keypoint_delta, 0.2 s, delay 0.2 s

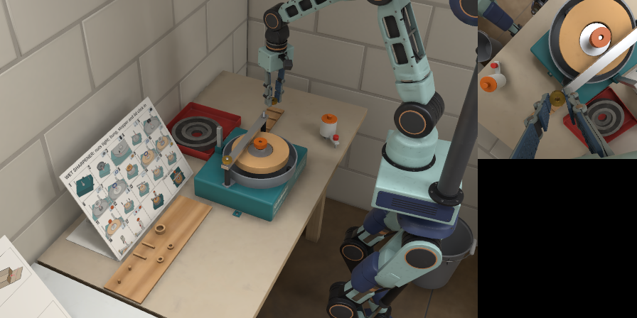R 116 1013 1509, -1 100 1, -79 0 -61, 28. Base. Camera 2032, 0 64 76, 100 -1 0

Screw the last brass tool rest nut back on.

R485501485476500485524500516
